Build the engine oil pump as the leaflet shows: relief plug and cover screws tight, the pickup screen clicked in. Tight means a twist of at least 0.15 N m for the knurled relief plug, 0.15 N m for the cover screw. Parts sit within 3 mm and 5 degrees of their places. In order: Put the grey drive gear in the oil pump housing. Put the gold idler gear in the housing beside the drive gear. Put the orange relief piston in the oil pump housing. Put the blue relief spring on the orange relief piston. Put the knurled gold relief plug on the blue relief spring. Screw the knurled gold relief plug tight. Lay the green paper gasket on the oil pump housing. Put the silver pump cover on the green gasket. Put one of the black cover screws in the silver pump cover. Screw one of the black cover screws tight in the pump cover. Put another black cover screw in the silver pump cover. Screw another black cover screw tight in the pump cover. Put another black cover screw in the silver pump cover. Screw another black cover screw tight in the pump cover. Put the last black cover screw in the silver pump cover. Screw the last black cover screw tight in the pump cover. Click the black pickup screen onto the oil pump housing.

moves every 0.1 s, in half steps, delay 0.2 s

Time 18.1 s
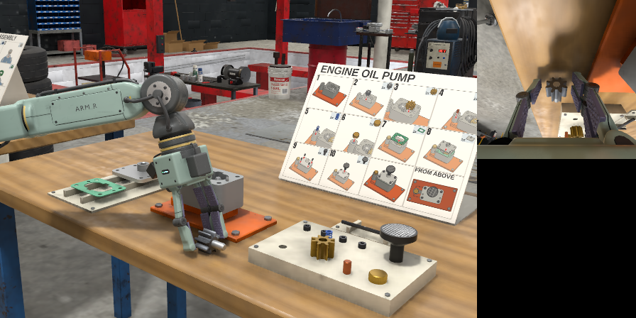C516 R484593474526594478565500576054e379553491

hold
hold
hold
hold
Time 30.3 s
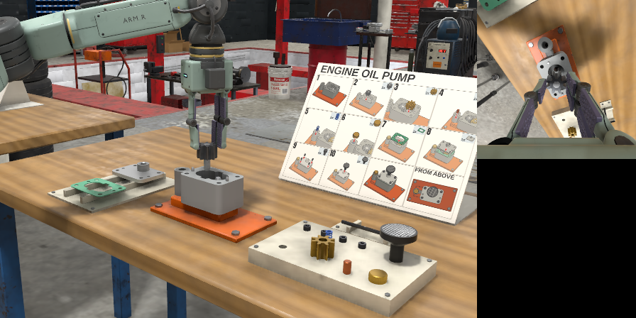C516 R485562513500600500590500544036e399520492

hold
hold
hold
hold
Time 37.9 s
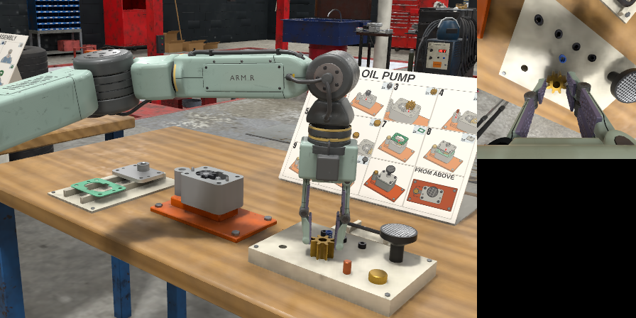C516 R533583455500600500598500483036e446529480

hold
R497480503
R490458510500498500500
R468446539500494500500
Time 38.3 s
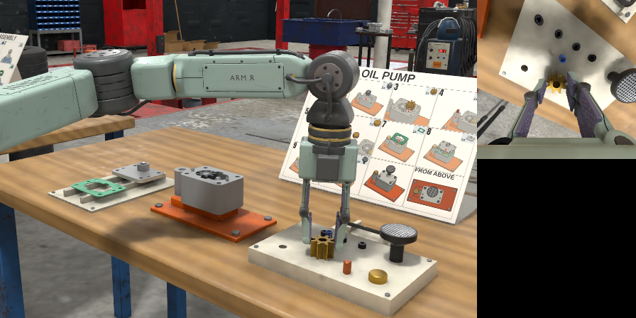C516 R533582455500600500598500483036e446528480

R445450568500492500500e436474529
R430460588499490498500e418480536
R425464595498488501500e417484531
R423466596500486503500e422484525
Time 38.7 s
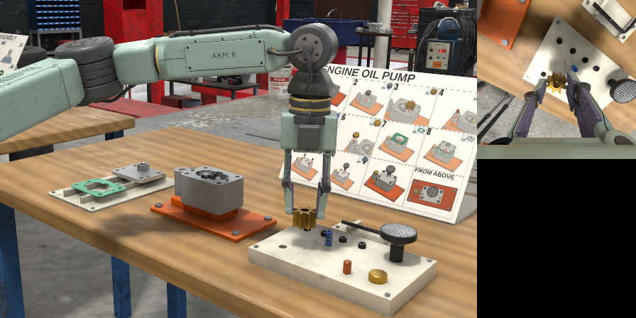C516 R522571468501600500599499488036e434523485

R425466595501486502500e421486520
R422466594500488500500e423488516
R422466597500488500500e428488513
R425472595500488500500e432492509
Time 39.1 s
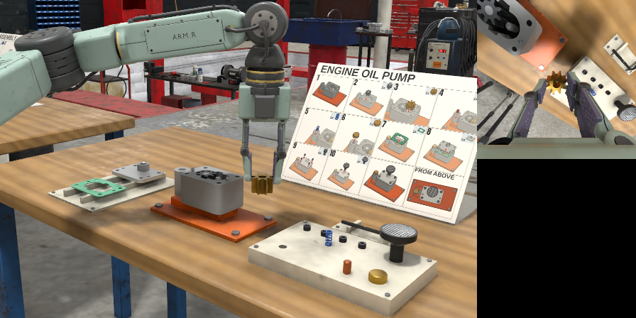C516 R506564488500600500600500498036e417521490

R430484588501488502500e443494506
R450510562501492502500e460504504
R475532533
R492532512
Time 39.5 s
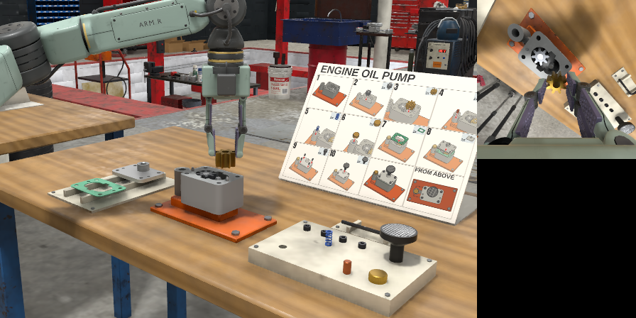C516 R492561506500600500600500506036e405520491

hold
R500502500
hold
hold
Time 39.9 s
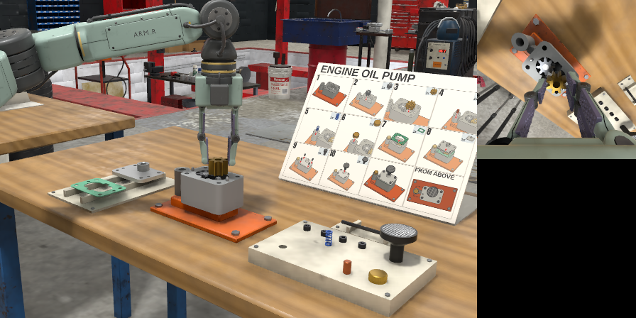C516 R490566508500600500600500506036e403522492

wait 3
R500502500500498500500
R500506500
R499508498500498500500
R499510498
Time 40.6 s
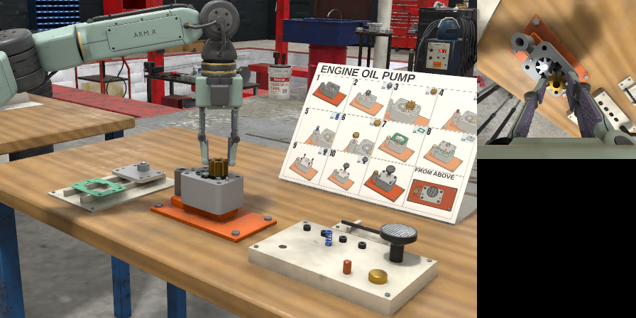C516 R491566508500600500600500506036e403523492

R500510500
R500510500
R500508500
R500508500
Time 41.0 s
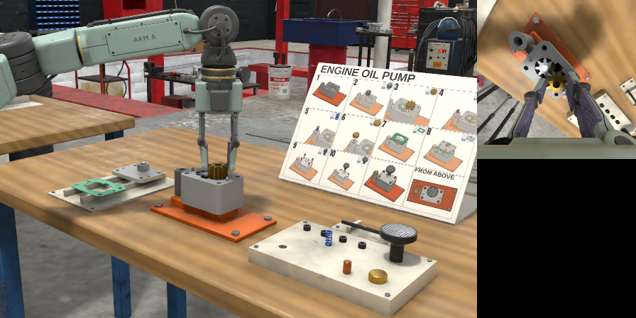C516 R491569507500600500600500507036e403524492

R500508500
R500510500
R500510500
R500510500
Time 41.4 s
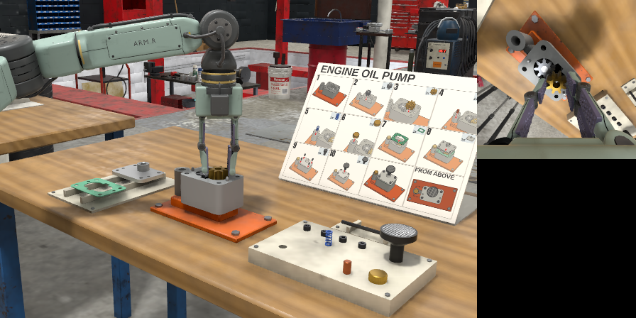C516 R491571507500600500600500507036e403525492

R500508500
hold
hold
hold
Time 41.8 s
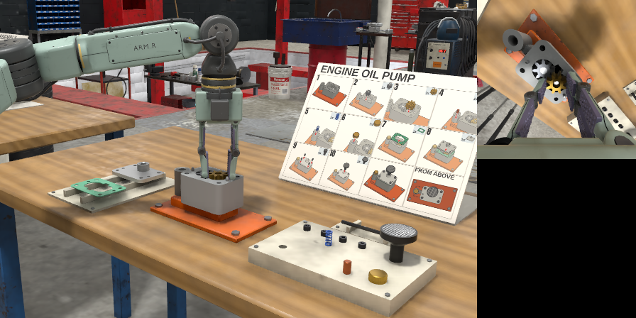C516 R491573507500600500600500507036e403526493

R500500500500500500512
hold
hold
hold
hold
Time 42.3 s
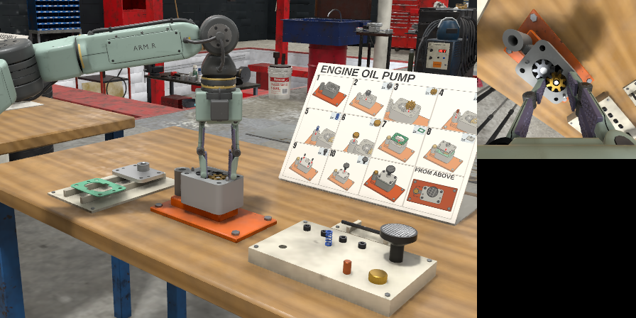C516 R491572507500600500600500507047e403526493

hold
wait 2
R500480500
R503462495500498500500e506474495
R523458471500490500500e521472494
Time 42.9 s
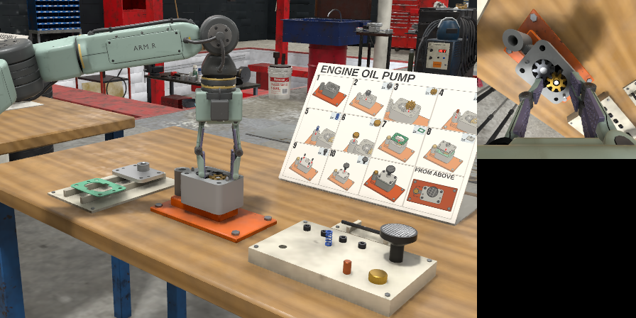C516 R491571507500600500600500507048e403526493

R541468443500482500500e538476492
R558488422500474500500e551486492
R563504413500470500500e556488490
R566510407500470500500e562492488
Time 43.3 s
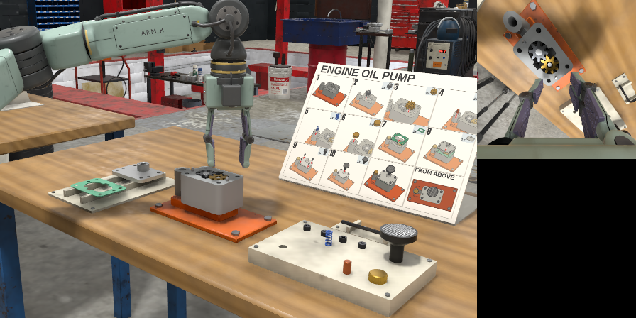C516 R498565497500600500598500519048e410521491

R569510408500470500500e570496484
R569512408498468501500e572496480
R568512409500468500500e571492476
R566510407499470498500e571496473
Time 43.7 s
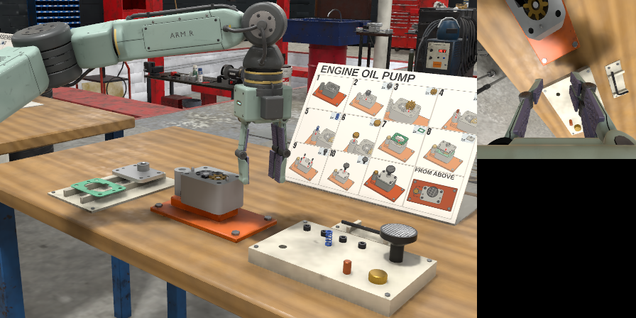C516 R513567477499600500591500541048e424519487

R568510406499470498500e579498467
R568510409500470500500e578500462
R568510406500468500500e578500457
R563514413500470500500e570502456
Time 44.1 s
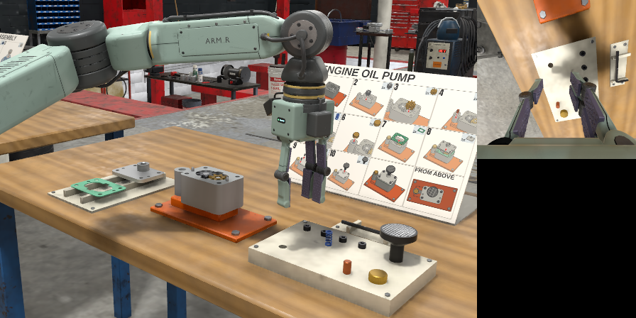C516 R527569457499600500580500561048e441518480

R556518423499474498500e566506457
R538528448500482497500e538510474
R518534475
R505524493500498500500
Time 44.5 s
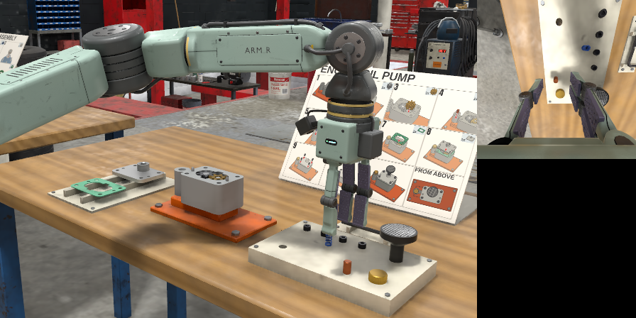C516 R539573441500600500567500574048e454519472

hold
hold
R498500501
hold
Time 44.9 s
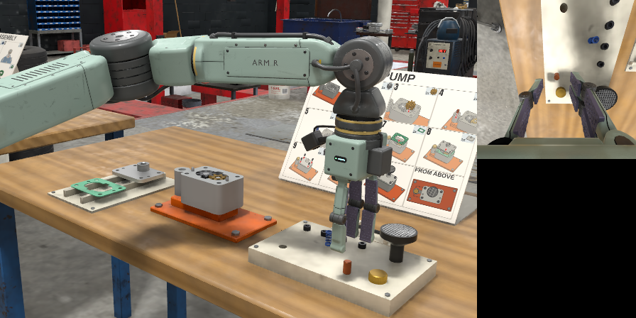C516 R540577440500600500566500575048e455521471

hold
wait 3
R500512500500500500474
R500522500
R500528500
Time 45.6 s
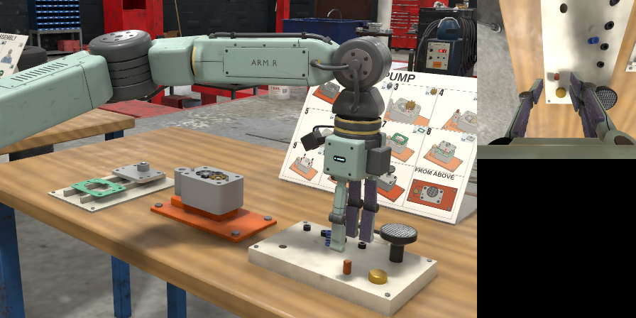C516 R539577441500600500566500575046e455521472

R500528500
R500528500
R500524500
R500516500
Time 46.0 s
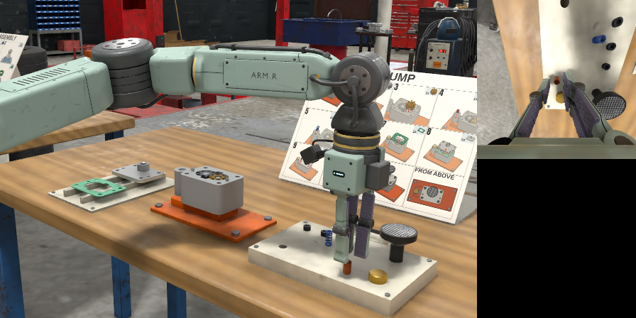C516 R539583441500600500566500575022e455525472

hold
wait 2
R502500499500500500484
hold
R500500500
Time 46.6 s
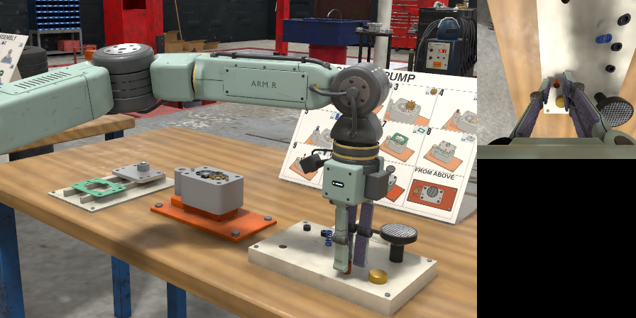C516 R539585441500600500566500575022e455526473

hold
hold
hold
hold
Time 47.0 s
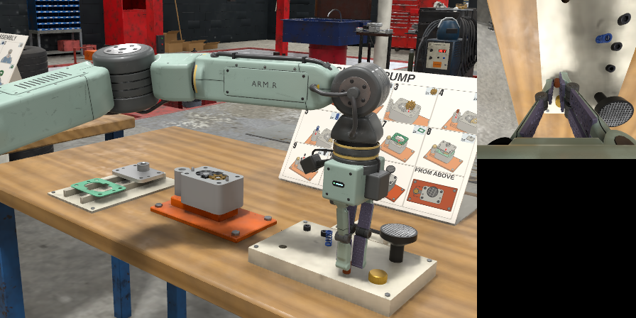C516 R540585441500600500566500575010e455526473

hold
hold
R500500500499500498496
hold
R500500500500500500500
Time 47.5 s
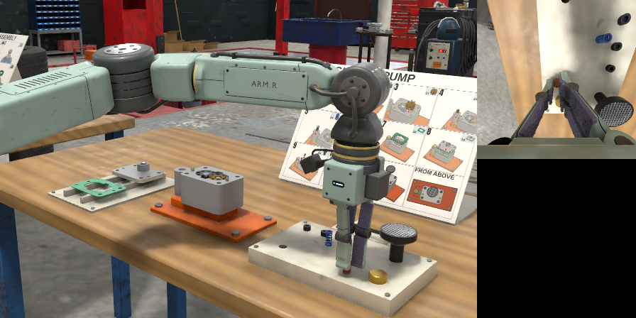C516 R540585441500600500566500575009e455526473

hold
hold
hold
R498480501e496480498
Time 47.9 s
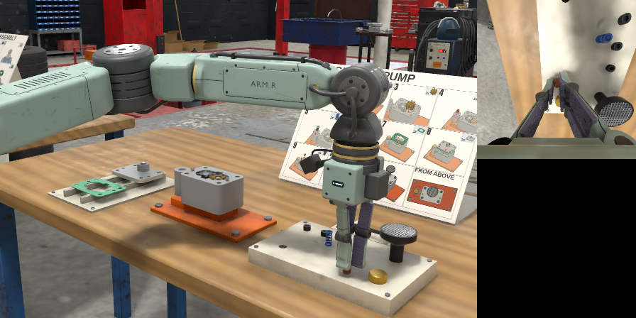C516 R540585441500600500566500575009e455526473

R497458505
R482436525
R464432545
R445448568e437474536
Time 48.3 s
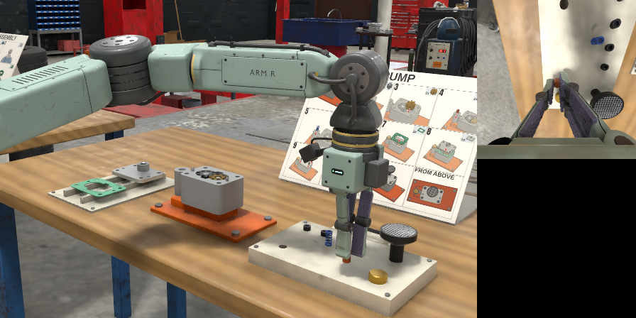C516 R538578442500600500566500575009e453521473

R432468584e422482543
R425480592e414490544
R425486592e416496540
R427486591e416494533
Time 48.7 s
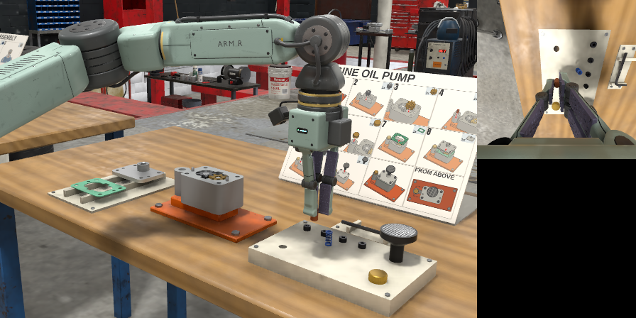C516 R524569459501600500566500575009e437517482

R425486595e415496528
R425486592e420498522
R425486592e421500518
R425486592e426502514
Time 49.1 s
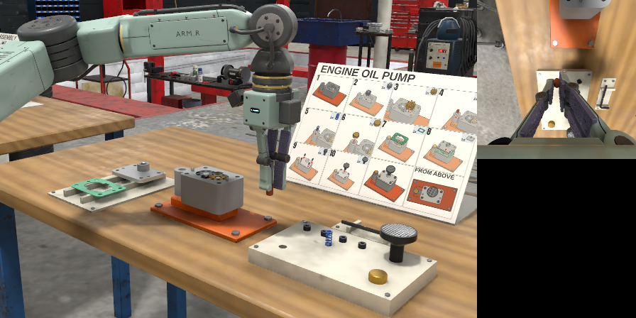C516 R509566479500600500566500575009e419517488

R425484592e428502510
R424484593e433498506
R424486593500500500500e436500503
R425486595e442500501
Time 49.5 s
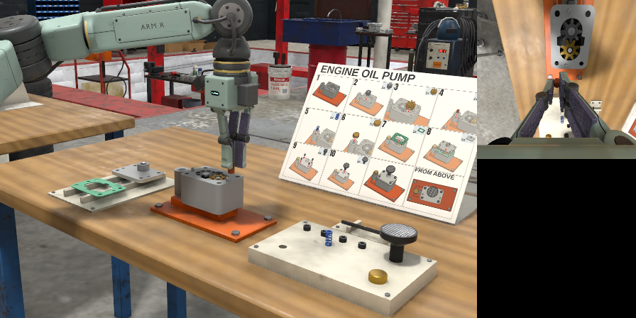C516 R493563498500600500566500575009e404517491

R428490589e450504499
R432508584e456510500
R443530570e463520502
R463544546e474522503
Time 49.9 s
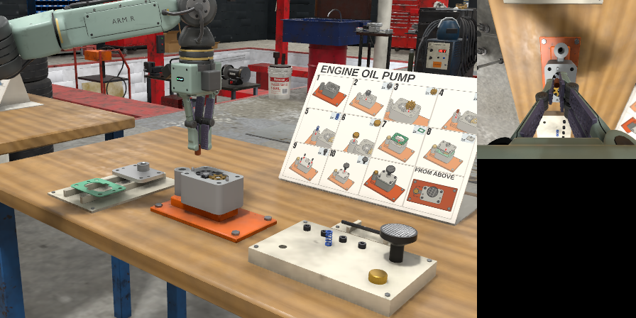C516 R477562517500600499566500575009e392518491

R485544520
R498528504
R500510500
R500502500
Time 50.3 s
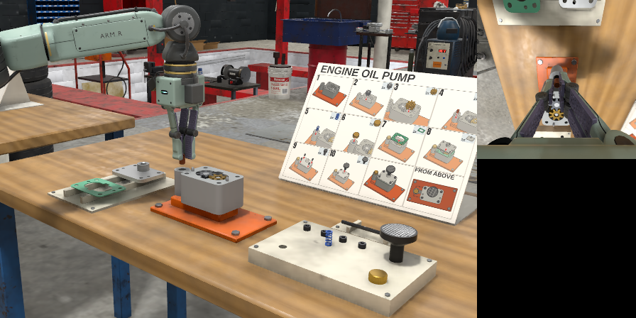C516 R472570524500600500566500575009e389522491

hold
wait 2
R500502500
R500508500
R500512500
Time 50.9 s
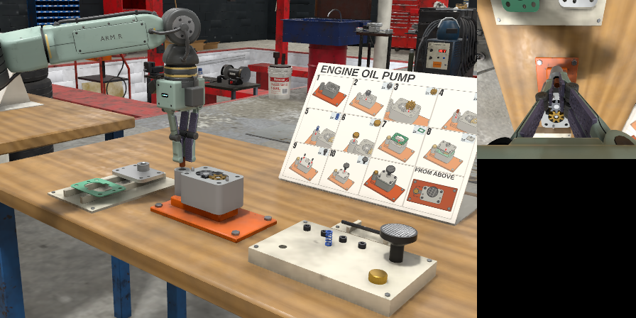C516 R472570524500600500566500575009e389523491

R500512500
R500510500
R500510500
R500512500
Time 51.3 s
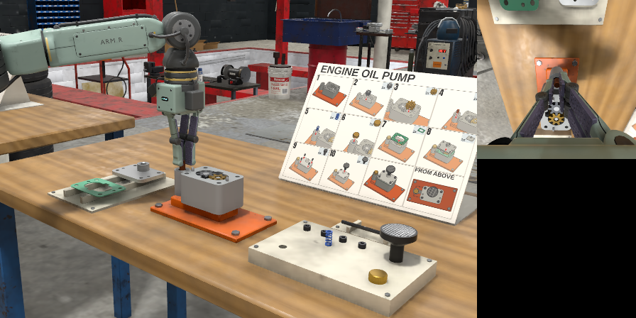C516 R472572524500600500566500575009e389524492

R500516500
R500514500
hold
R500508500
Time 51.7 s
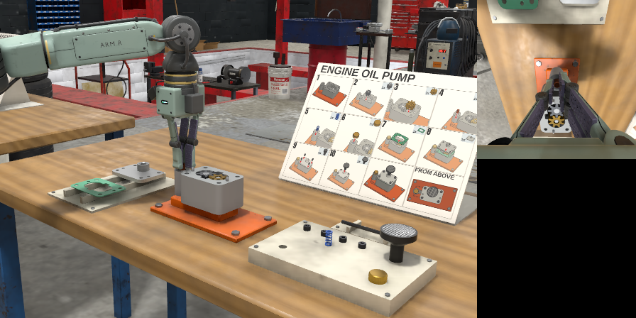C516 R472574523500600500566500575009e388525492

hold
hold
R500504500500500500513
R500502500
R500500500
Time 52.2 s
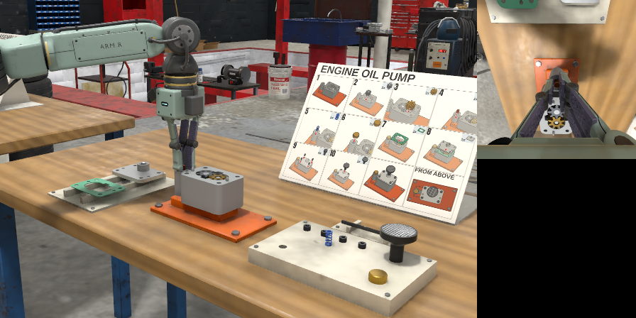C516 R472574523500600500566500575011e388525492

hold
hold
R500480500
R506462495e507476496
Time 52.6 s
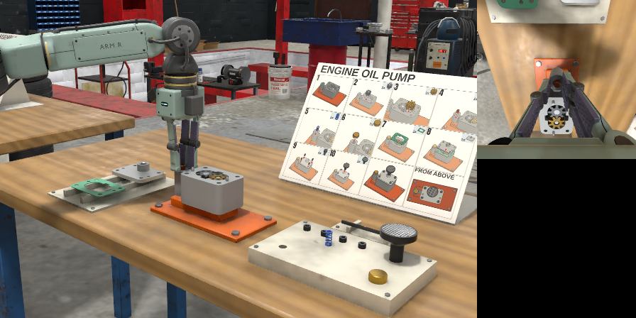C516 R472574523500600500566500575022e388525492

R530458473e523472497
R558468450e543478499
R578484431e557486500
R585498423e565494501
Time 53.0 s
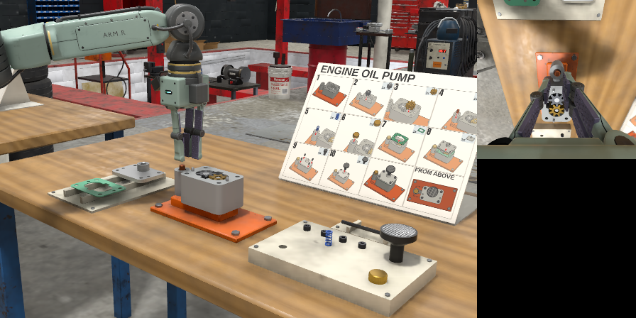C516 R478567518500600500566500575022e393520491

R588506421e571498499
R591508418e576498495
R591508418e581498491
R589508420e582500487
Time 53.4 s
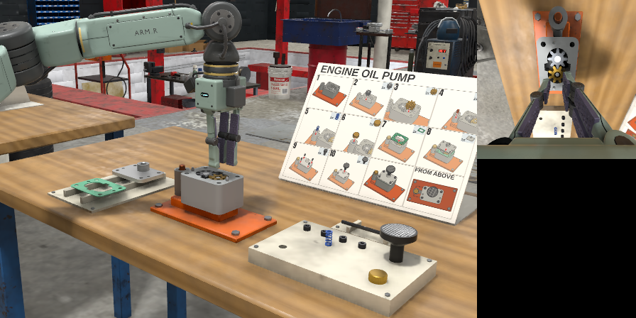C516 R497567502500600500566500575022e408519491

R588508421e586500482
R588506421e586500476
R588506421e590500471
R586506422e589504466
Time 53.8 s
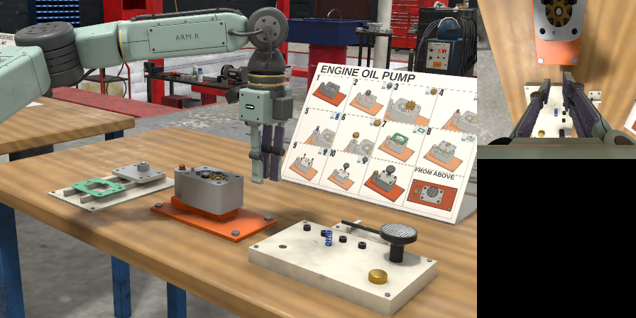C516 R516569484500600500566500575022e426519487

R584510426e585504462
R577514432
R553526451
R527534476
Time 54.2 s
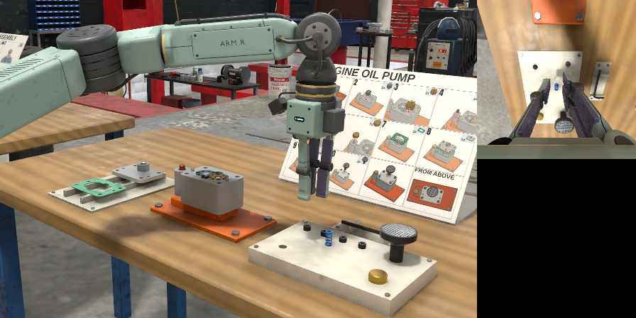C516 R534571468500600500566500575022e445520479

R508526494
R502510499500500500500
hold
hold
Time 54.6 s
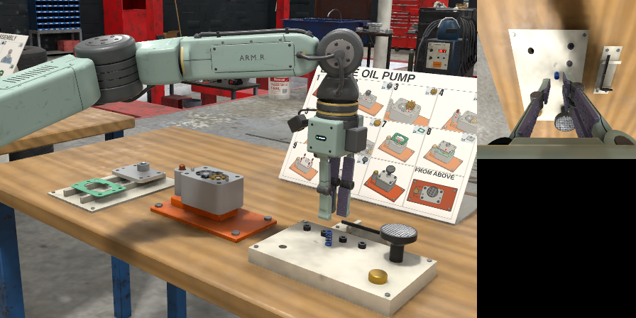C516 R537576465500600500566500575022e448523477

hold
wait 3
R498518501
R498534501
R500542503e497516505
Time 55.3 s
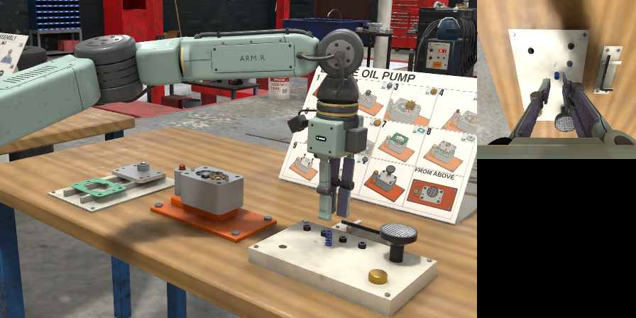C516 R537576465500600500566500575022e448524478

R498536501e498512504
R498522501e495510504
R500510500e498504501
hold
